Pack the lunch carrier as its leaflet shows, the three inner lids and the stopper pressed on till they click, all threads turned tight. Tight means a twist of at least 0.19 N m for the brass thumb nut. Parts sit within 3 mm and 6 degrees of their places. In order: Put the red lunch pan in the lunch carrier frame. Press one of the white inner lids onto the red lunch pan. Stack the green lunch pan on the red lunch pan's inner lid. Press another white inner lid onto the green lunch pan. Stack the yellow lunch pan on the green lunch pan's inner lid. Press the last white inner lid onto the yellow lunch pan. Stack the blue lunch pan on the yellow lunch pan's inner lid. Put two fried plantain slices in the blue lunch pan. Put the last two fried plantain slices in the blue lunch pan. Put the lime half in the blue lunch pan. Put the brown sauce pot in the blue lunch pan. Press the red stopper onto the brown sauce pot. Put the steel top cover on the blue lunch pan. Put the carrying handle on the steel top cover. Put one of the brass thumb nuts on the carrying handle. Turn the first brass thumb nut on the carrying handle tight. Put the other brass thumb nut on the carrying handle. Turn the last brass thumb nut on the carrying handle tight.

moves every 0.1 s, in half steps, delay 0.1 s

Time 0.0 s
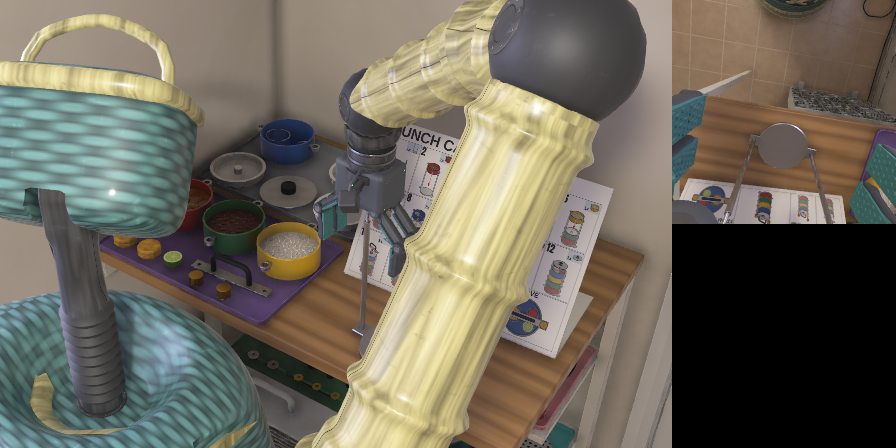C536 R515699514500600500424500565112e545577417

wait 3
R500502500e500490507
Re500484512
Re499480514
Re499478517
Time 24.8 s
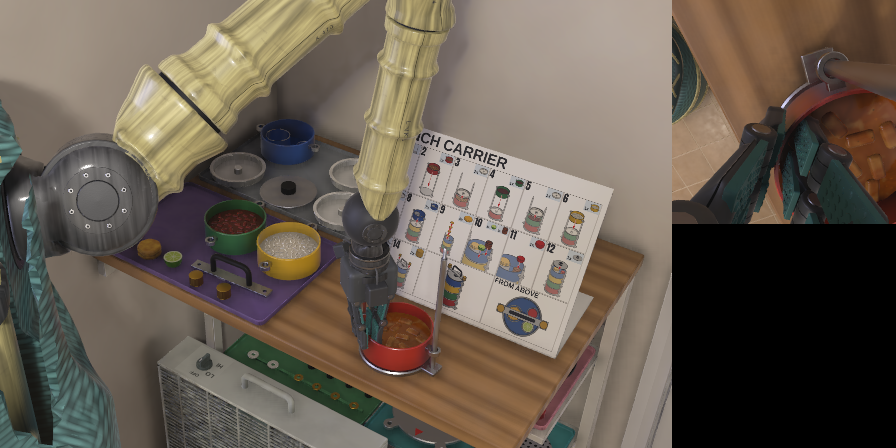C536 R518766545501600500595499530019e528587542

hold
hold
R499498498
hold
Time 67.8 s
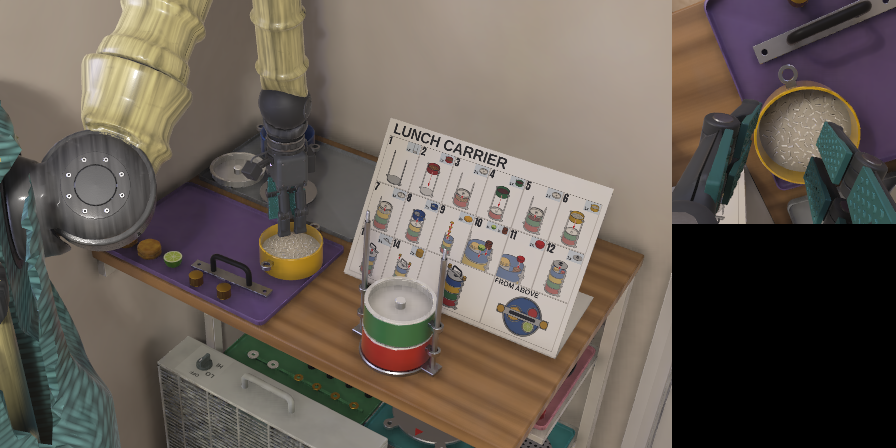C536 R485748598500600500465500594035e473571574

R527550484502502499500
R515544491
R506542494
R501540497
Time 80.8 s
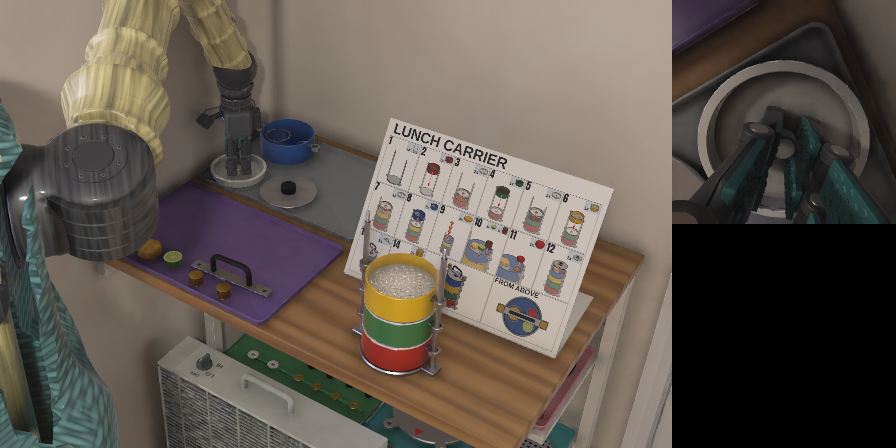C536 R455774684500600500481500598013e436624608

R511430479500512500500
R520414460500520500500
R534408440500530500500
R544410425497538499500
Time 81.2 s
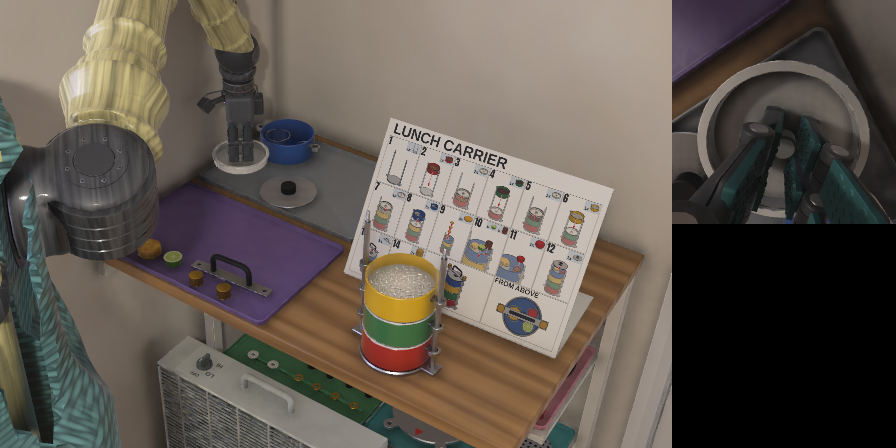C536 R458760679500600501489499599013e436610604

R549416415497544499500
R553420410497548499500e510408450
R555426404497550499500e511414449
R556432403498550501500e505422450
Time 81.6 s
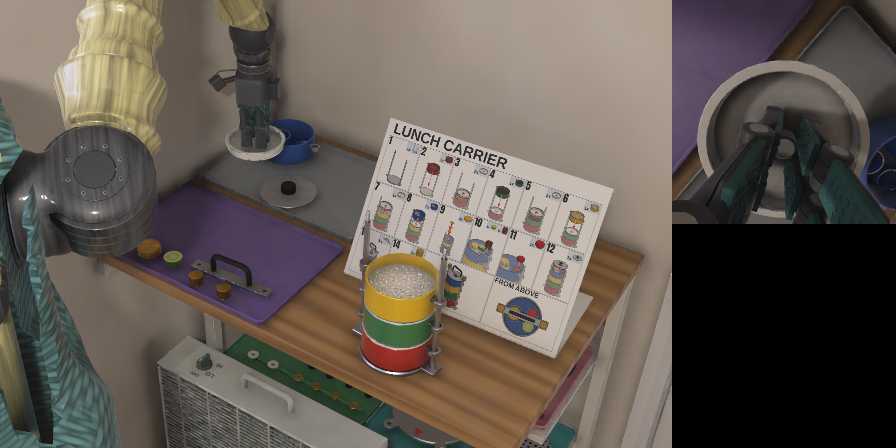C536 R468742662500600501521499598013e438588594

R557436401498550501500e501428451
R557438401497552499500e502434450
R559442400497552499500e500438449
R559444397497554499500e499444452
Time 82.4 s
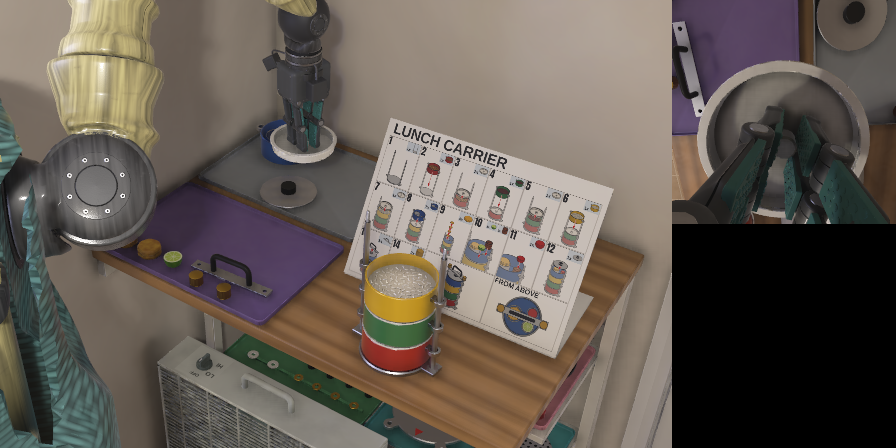C536 R494716615499600501586500551013e442557568

R562456393497556499500e498468462
R562460393497556499500e498472466
R563462392497556499500e501478471
R565466391499558498500e504482476
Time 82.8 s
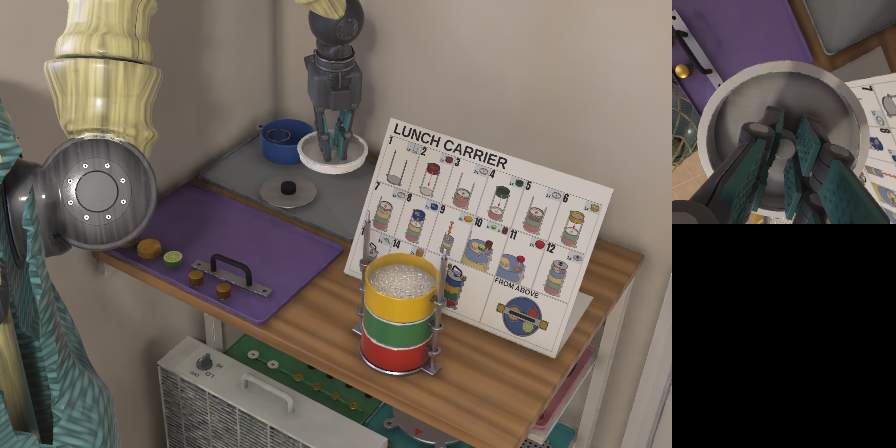C536 R505708595500600501599500517013e443552561

R564472389499558498500
R563476388497558499500
R566484388498558501500
R565494391497556499500
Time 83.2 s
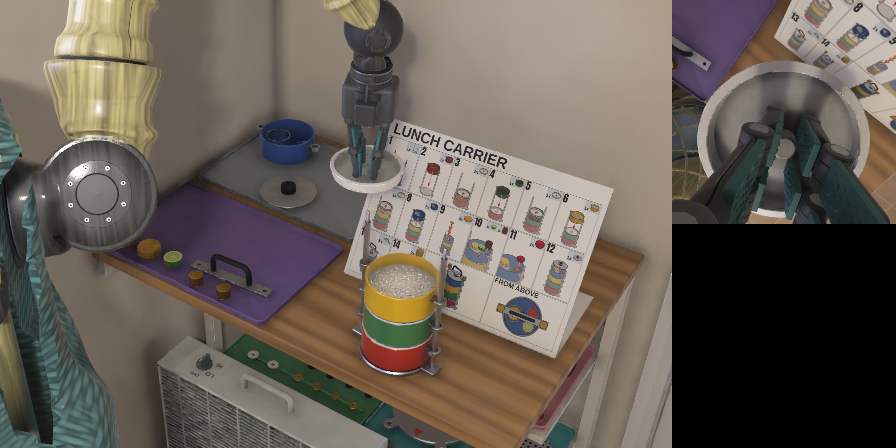C536 R519701571500600501597500474013e446548556

R556514403497550499500
R545528424499540498500
R528536450499526498500
R513536476499514498500
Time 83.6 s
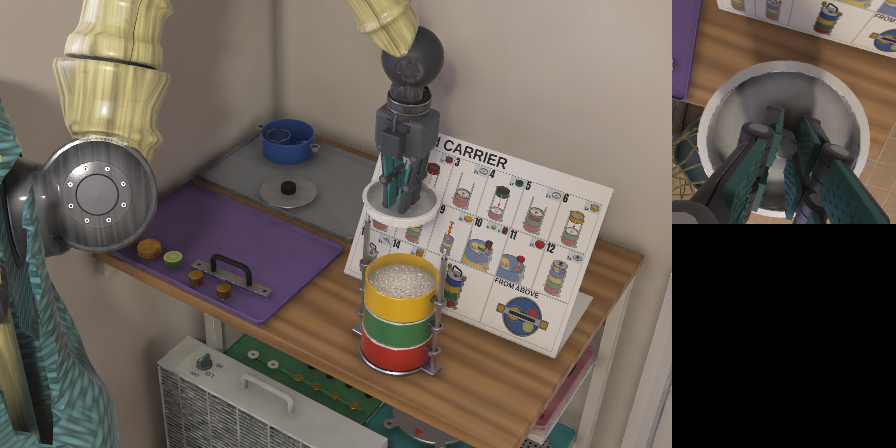C536 R530703551500600501581501441013e458549555

R504522491
hold
hold
hold
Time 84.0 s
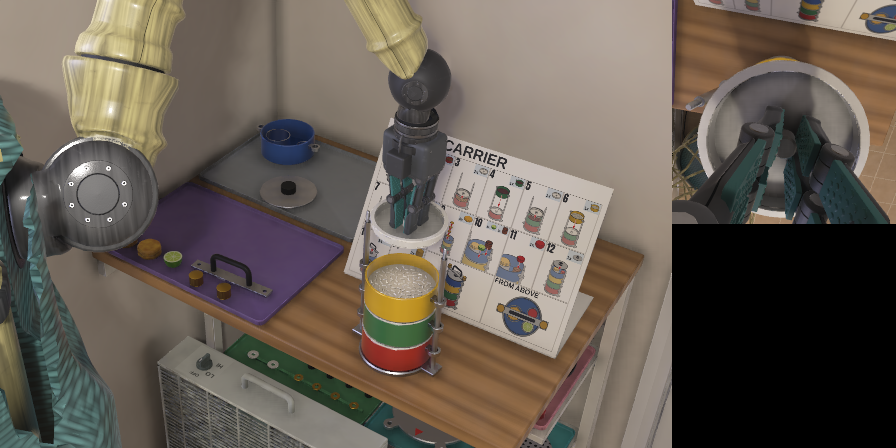C536 R532708548500600500577500436013e464551556

R498520504
R495546508502500499500
R497572507504500495500e589512470
R500584500506500494500
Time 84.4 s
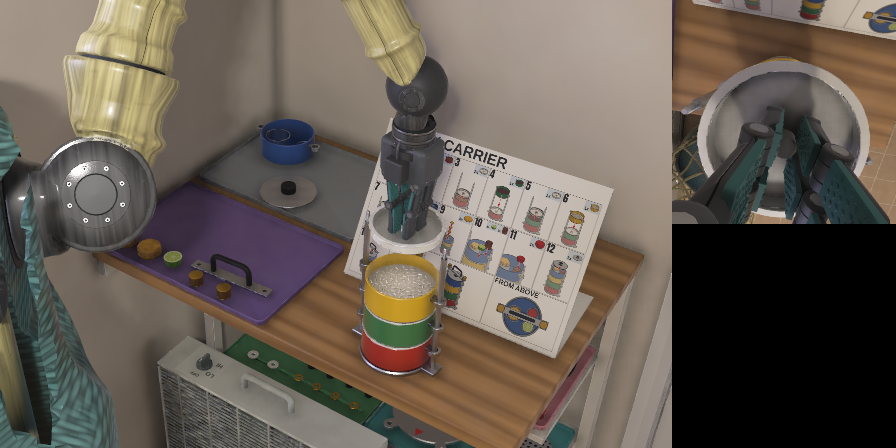C536 R531713548501600500577500436013e468553556

R501572497506500494500
R499552498507500496500
R496536500
R495528499
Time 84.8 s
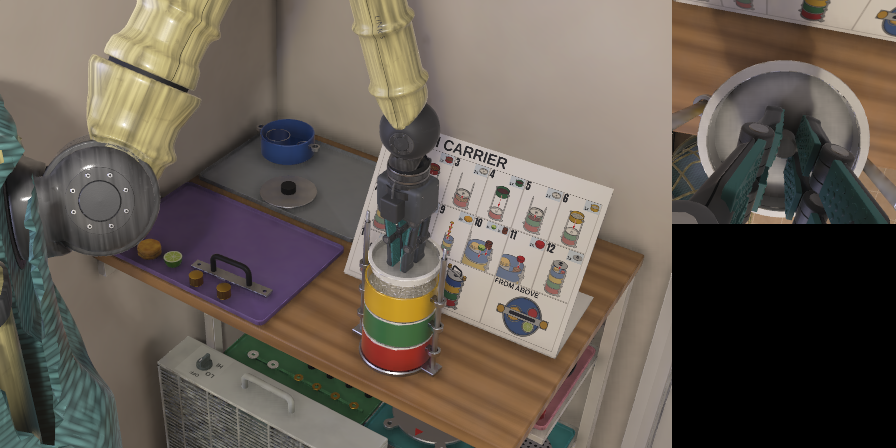C536 R532729549504600504577500436013e492556545

R497518499
R500510500
R499504498
hold
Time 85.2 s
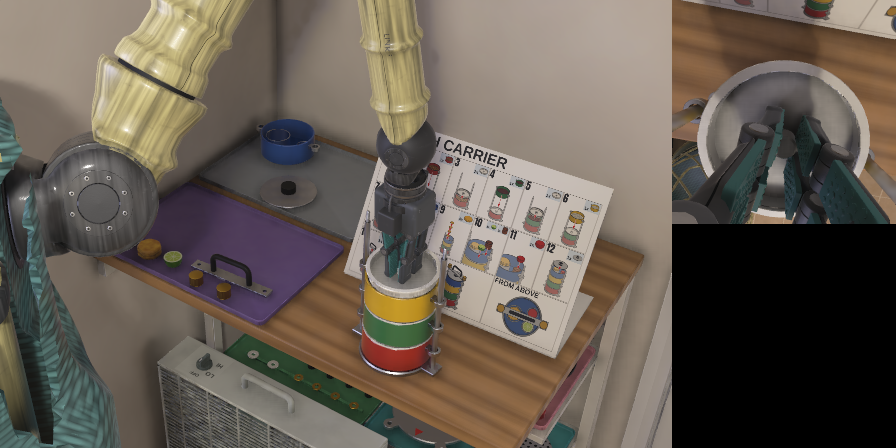C536 R532733549505600505577500437013e500559541

R495498496
R495500496498500501500
R499502498495500503500
R498504501493500504500
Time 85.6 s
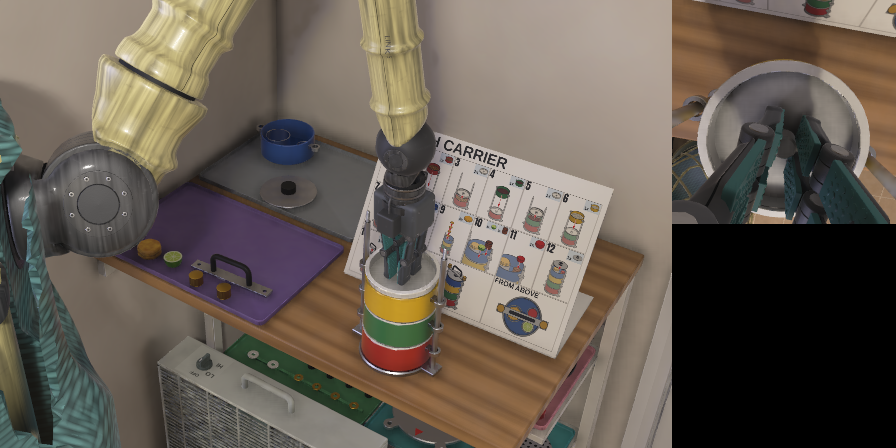C536 R531734548504600505577500437013e500559541

R499504503495500503500
R501504502497500502500
R502506499
R500508500
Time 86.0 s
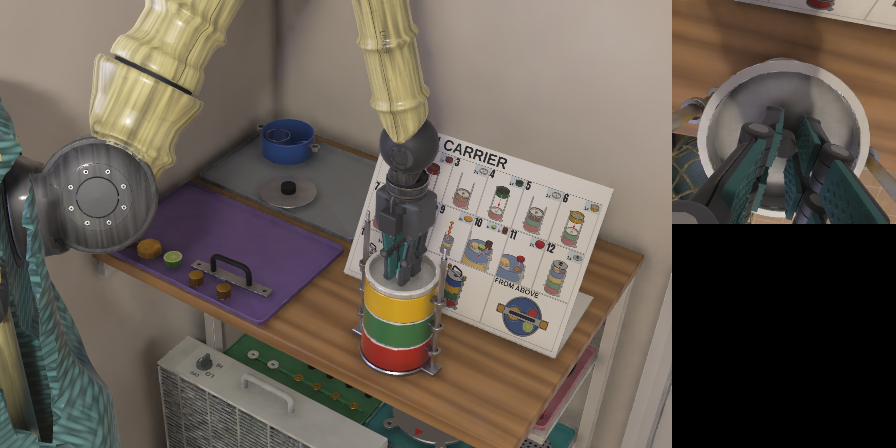C536 R531735549502600501577499436013e494562552

R500512500
R500516500
R500516500
R500518500
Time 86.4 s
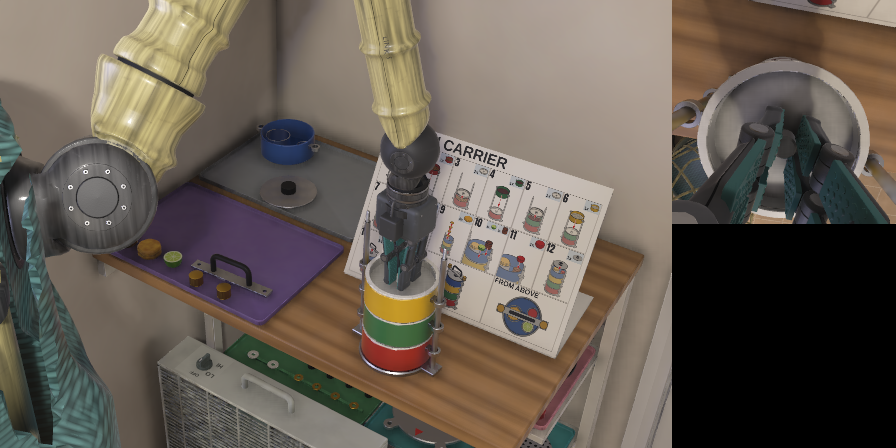C536 R531737549501600500577499436013e496563551

R500518500
R501516502
R501502502
R500490500
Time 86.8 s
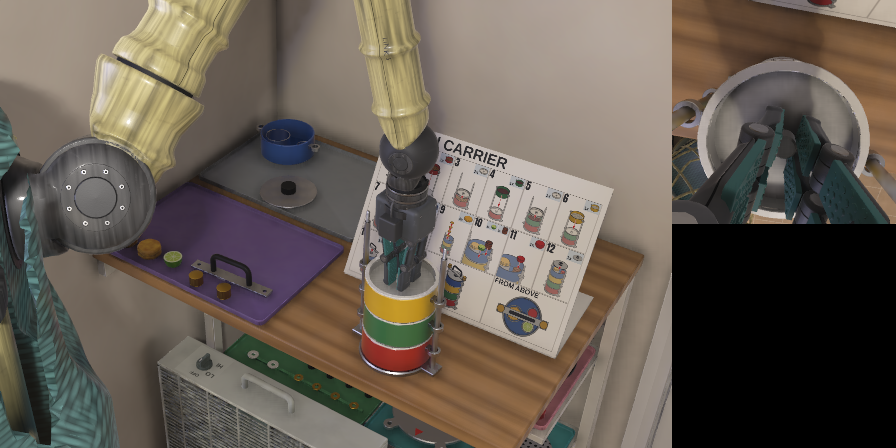C536 R531737549502600501577499436013e497564551

R500486500
hold
hold
hold
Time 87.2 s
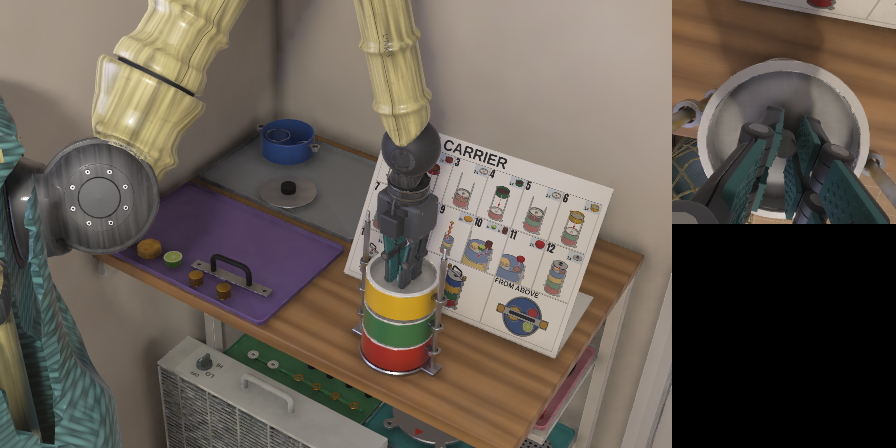C536 R532736549501600501577499436013e495563551

hold
R498502501
R497506499500500500517
hold
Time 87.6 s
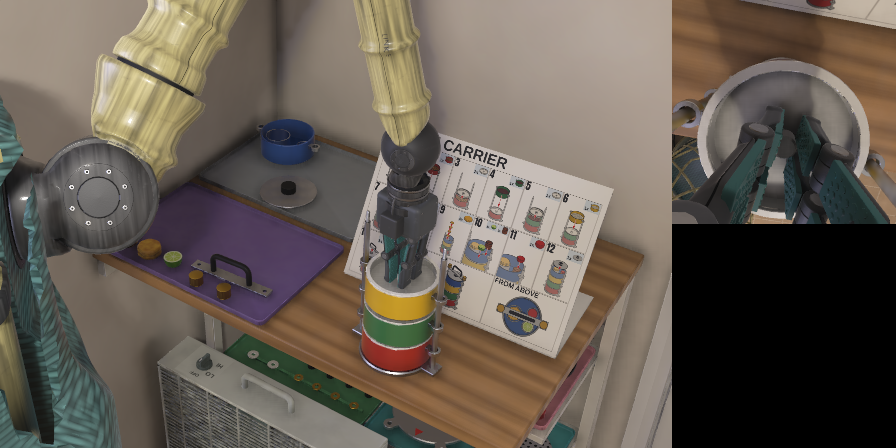C536 R532736549501600501577499436013e495563551

hold
hold
R500500500
hold
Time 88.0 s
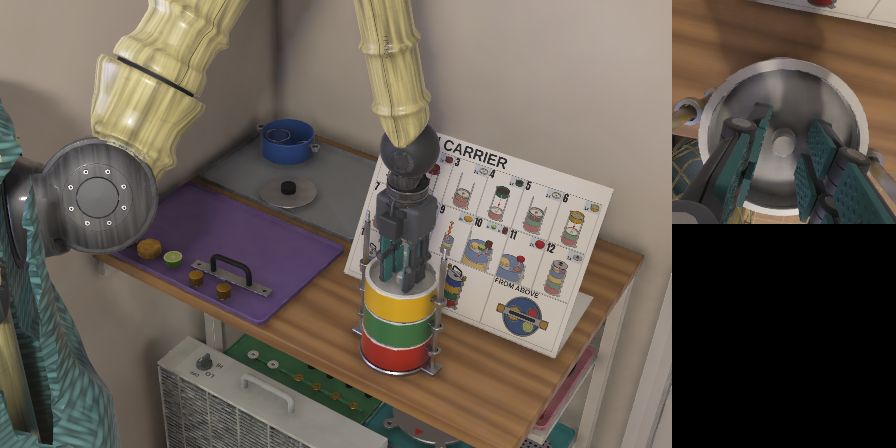C536 R531737549501600501577499437030e496563551

hold
hold
R497476499
R497452499
R496426500
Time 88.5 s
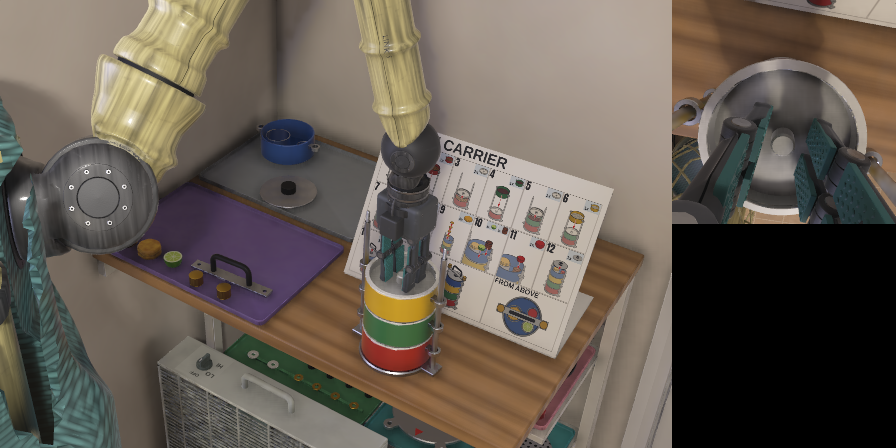C536 R532735549501600501577499437030e494562552

R494406501
R491392512500498500500
R487394529500494500500e369466518
R479414559498488501500e375482521
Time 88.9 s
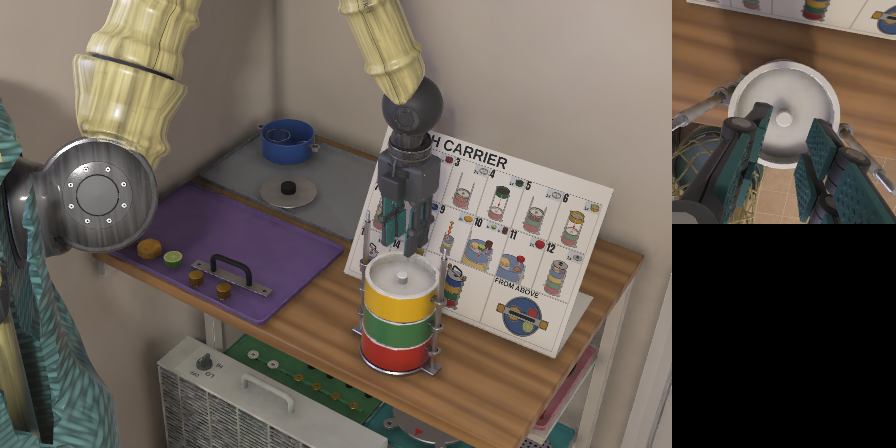C536 R530713550502600501578499437030e463552556

R470436590498482501500e385496527
R458462614498478501500
R453480624500478500504
R454498626500476500500
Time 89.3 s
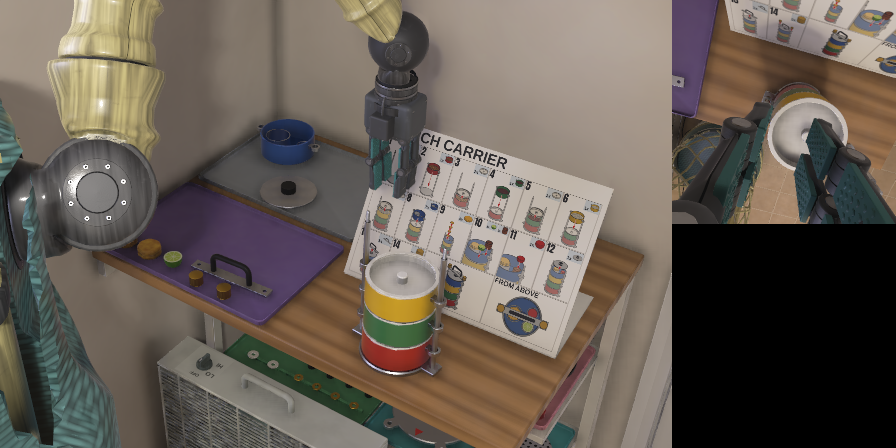C536 R525701567502600501584499446030e445552561

R454510626501476502510
R454518626501476502500
R455524627501476502506
R452528627501476502500
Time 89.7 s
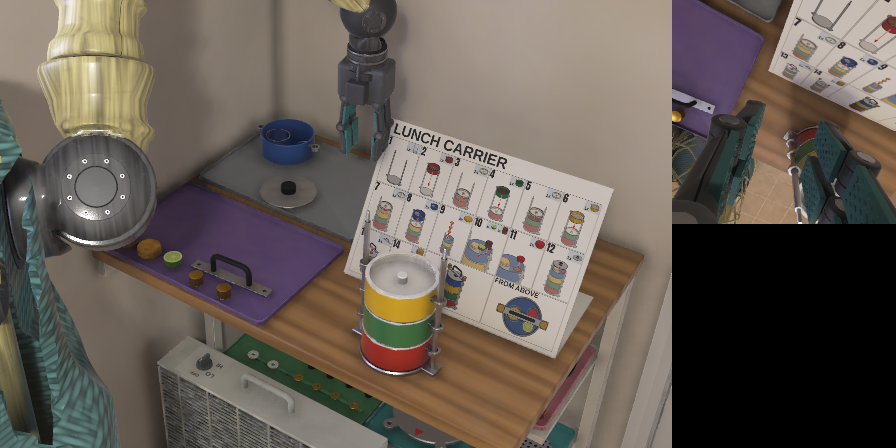C536 R516703594502600500592499462041e433559570

R453530624503476501506
R455534623503476501500
R455536623503478501507
R455540623503478501500
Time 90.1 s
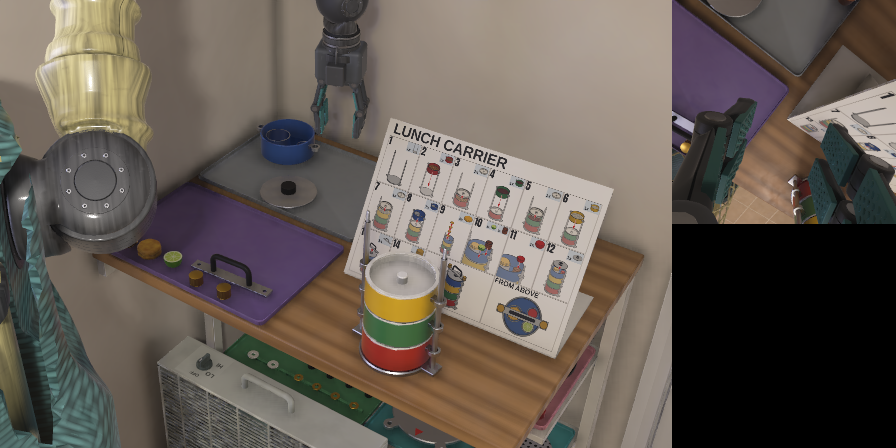C536 R505710624501600500598499481057e426572582

R455540623503476501505
R455542623501476502500
R456544622503478501506
R457546619503478501500
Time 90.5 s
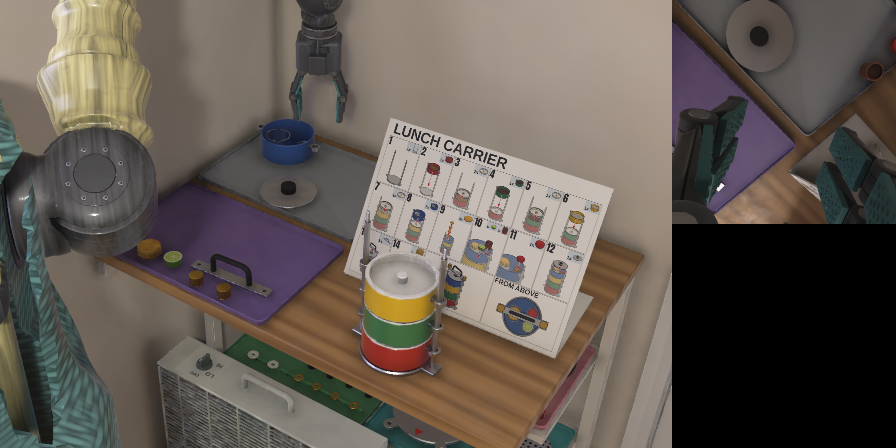C536 R497718648501600499600499496066e424582590

R457546619503478501506
R457546619503478501500
R457548619503476501500
R457550619503476501500
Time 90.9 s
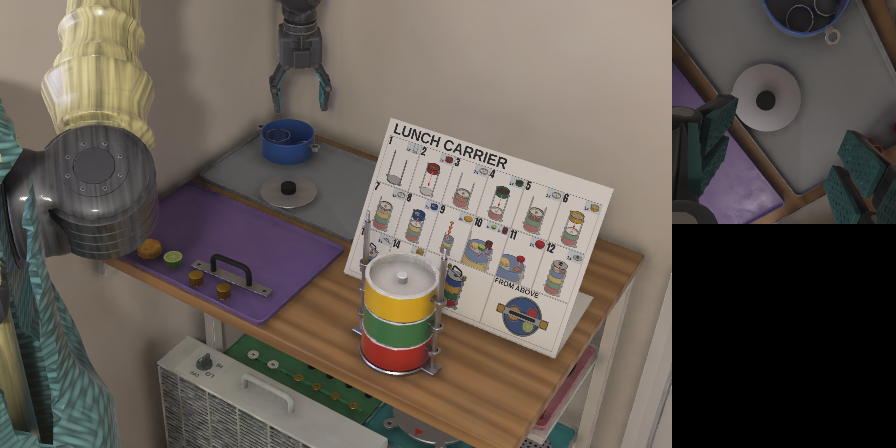C536 R487728673501600499599500512078e424599599

R460550615503478501500
R463548609503480501500
R468542594503484501500
R477532570504488502500
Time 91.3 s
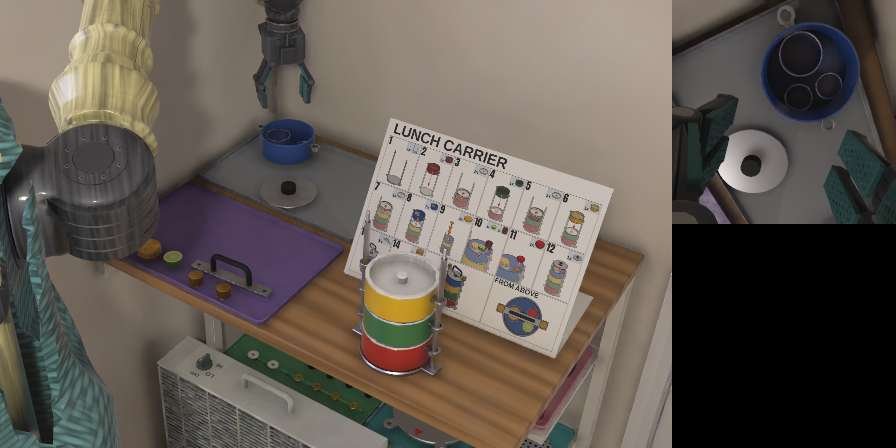C536 R478740701501600498595500530078e428626609

R484520547505490501500
R493508523
hold
hold
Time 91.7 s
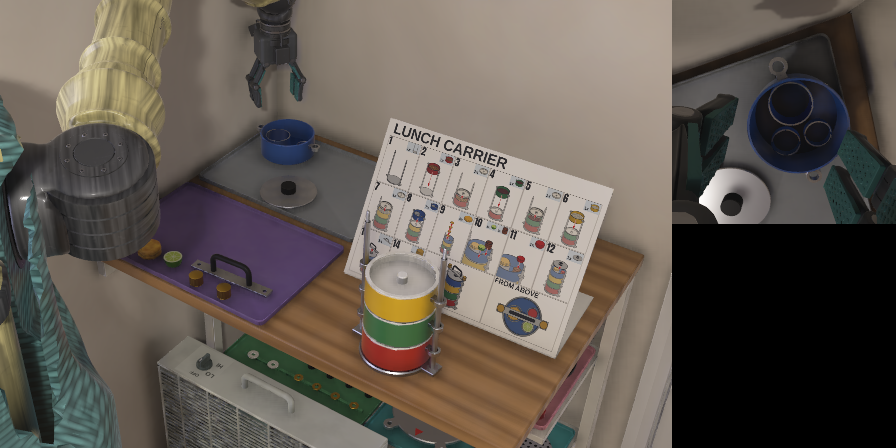C536 R475744709500600499593500536078e431633610

hold
R502498499500500500500
R500498500
R495506496500500500481
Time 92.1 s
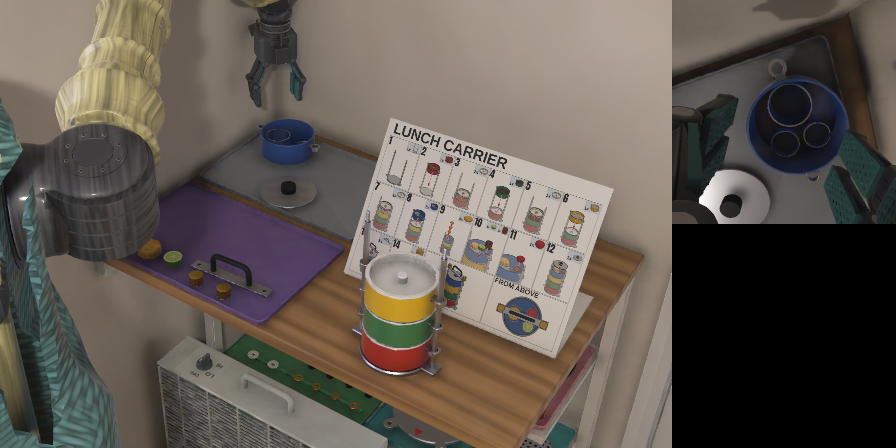C536 R475744709500600500593500536078e431633610

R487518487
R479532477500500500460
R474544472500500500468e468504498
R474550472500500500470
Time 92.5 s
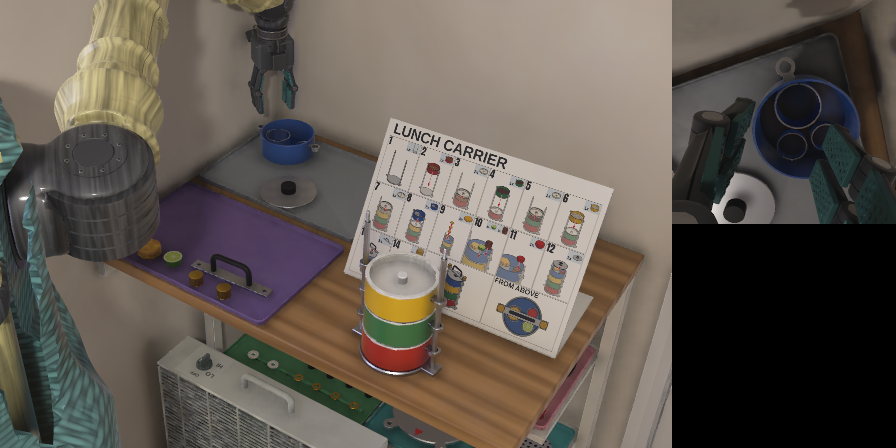C536 R473748707500600500593500536047e429633610

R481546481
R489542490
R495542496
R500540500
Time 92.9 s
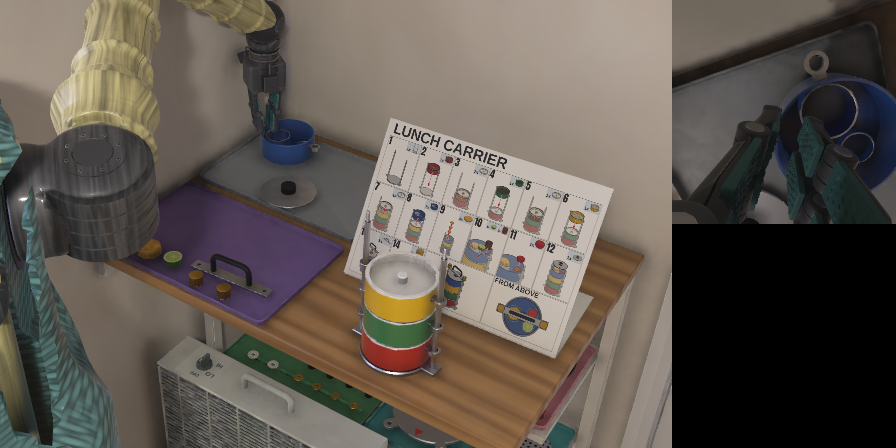C536 R469758702499600501593501535017e425635610

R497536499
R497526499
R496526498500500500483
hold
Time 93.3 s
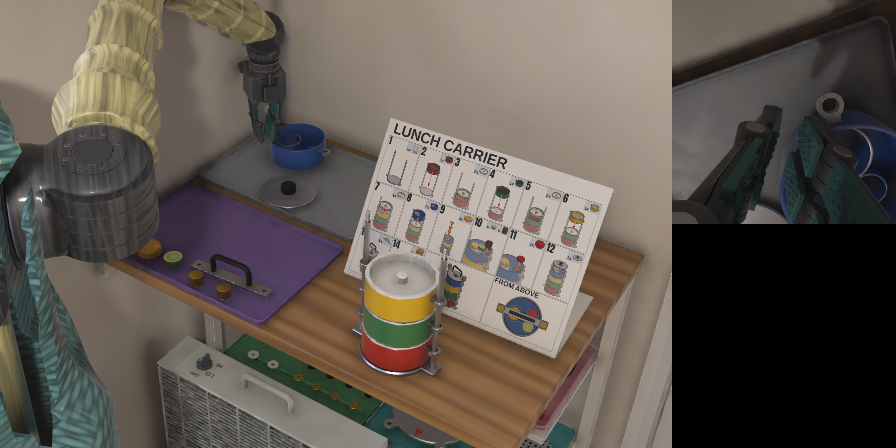C536 R469763702500600501594500535016e426640611

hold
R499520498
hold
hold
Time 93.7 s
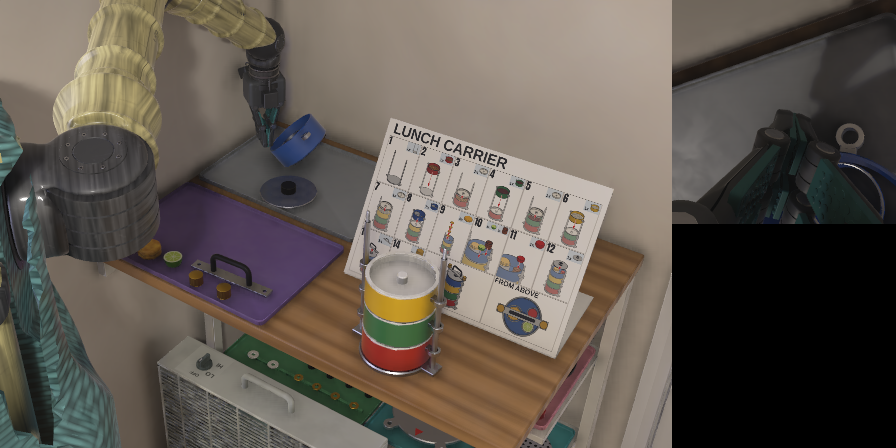C536 R469766702499600501594500535000e426641611

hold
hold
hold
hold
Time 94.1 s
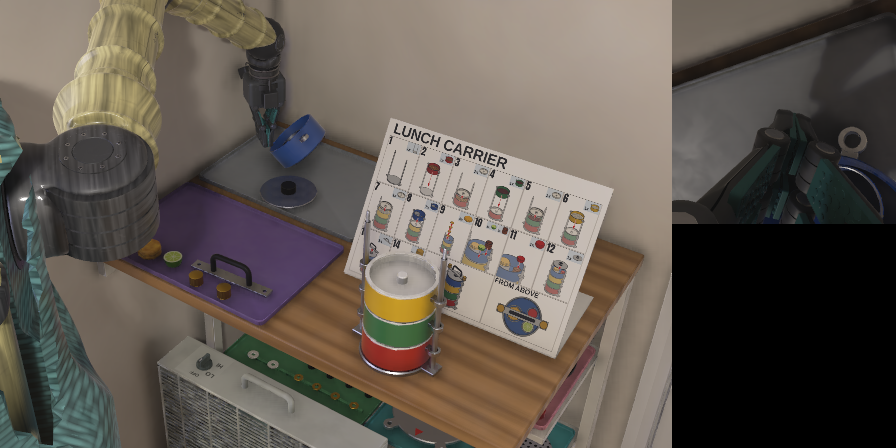C536 R469766702499600501594500535000e426641611

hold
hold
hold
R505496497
